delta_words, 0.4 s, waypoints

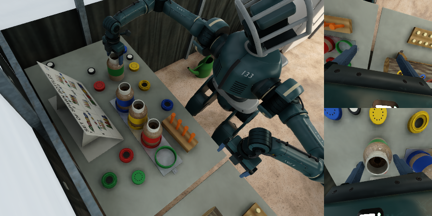R -151 848 810, 0 100 1, 76 1 -65, 80. L 355 753 243, 0 100 0, 60 0 -80, 110. Base. Camera 996, 10 85 52, 99 -12 0

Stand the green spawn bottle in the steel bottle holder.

R right 0 tipaway 0 close 40 L left 1 away 1 B500500500
